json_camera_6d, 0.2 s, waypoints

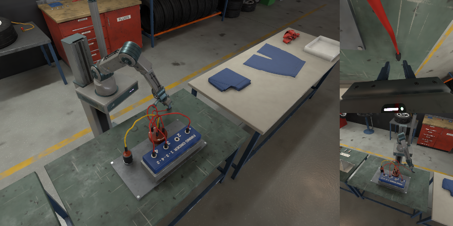R -21 -57 1504, 23 40 89, -80 -45 41, 36. Base. Camera 1117, 4 -70 -71
{"arm": {"position": [-0.021, -0.057, 1.504], "rotation": [-0.557, 0.803, -0.212, -0.798, -0.446, 0.406], "gripper": 0.036}, "base": [0.000, 0.000, 0.000]}

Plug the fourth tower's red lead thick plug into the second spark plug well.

{"arm": {"position": [-0.015, -0.032, 1.560], "rotation": [-0.562, 0.800, -0.209, -0.793, -0.451, 0.409], "gripper": 0.036}, "base": [0.000, 0.000, -0.001]}
